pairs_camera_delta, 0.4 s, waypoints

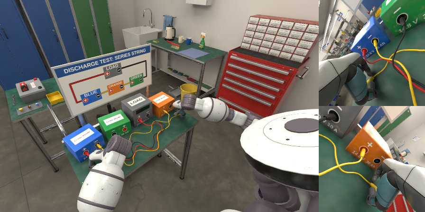R 155 65 1175, 23 65 72, -45 -58 67, 8, tips 24 38 133, 26 79 135, 9 54 93. L -306 338 814, -15 91 38, 92 27 -27, 9, tips 24 -37 133, 26 -79 136, 9 -55 93. Base. Camera 1571, 1 -79 -61

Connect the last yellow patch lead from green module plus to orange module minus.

R: position x=+0 y=+2 z=+2 rotation rx=+0.1 ry=-0.1 rz=+0.0 grip=-8 thumb thumb_x=+0 thumb_y=+5 thumb_z=+0 index index_x=+1 index_y=-8 index_z=+0 middle middle_x=-1 middle_y=+0 middle_z=+0 | L: position x=+1 y=+1 z=+2 rotation rx=+0.0 ry=+0.0 rz=+0.1 grip=-9 thumb thumb_x=+0 thumb_y=-6 thumb_z=+0 index index_x=+1 index_y=+8 index_z=+0 middle middle_x=+0 middle_y=+0 middle_z=+0 | base forward=+0 left=+0 turn_left=+0.0
